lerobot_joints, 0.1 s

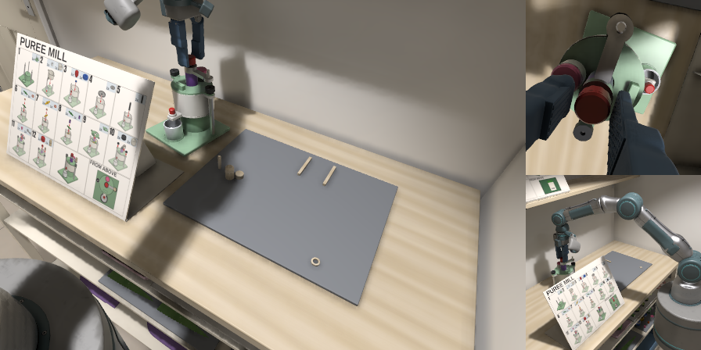R joints -21 44 66 0 68 -66, 667 249 215, 1 0 -100, -100 4 -1, 36. Torso joints 234. Base. Camera 113 -322 546, 64 36 -68, 54 -84 6
{"j1.pos": -21.3, "j2.pos": 44.5, "j3.pos": 66.4, "j4.pos": -0.1, "j5.pos": 68.3, "j6.pos": -66.2, "grip.pos": 40, "t1.pos": 234.2, "forward.pos": 0.0, "left.pos": 0.0, "turn_left.pos": 0.0}

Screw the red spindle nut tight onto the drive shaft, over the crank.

{"j1.pos": -20.6, "j2.pos": 44.2, "j3.pos": 66.8, "j4.pos": 0.2, "j5.pos": 68.3, "j6.pos": -96.5, "grip.pos": 40, "t1.pos": 234.2, "forward.pos": 0.1, "left.pos": 0.1, "turn_left.pos": 0.0}
